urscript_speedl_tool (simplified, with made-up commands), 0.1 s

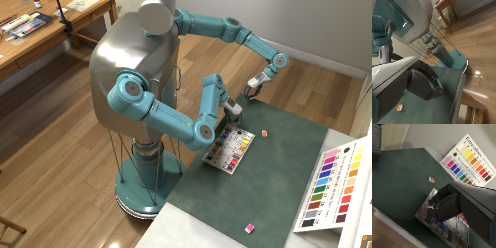R 219 1039 931, 0 100 0, 87 0 -48, 7, tips 15 38 122, 21 58 124, 4 62 124. L 341 1046 1110, 0 100 1, 93 0 37, 28, tips 15 -27 124, 21 -70 125, 4 -70 125. Base. Camera 1102, 1 75 66, 100 -1 0

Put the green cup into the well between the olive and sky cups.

right: speedl(in_tool([0.000, 0.000, 0.000, 0.00, 0.00, 0.00]), a=5)
right: rq_move(191)
right: set_thumb([0.000, 0.000, 0.000])
right: set_index([-0.001, 0.000, -0.010])
right: set_middle([0.000, 0.000, 0.000])
left: speedl(in_tool([0.000, 0.000, 0.000, 0.00, 0.00, 0.00]), a=5)
left: rq_move(220)
left: set_thumb([0.000, 0.000, 0.000])
left: set_index([0.000, 0.000, 0.000])
left: set_middle([0.000, 0.000, 0.000])
set_base([0.000, 0.000, 0.00])
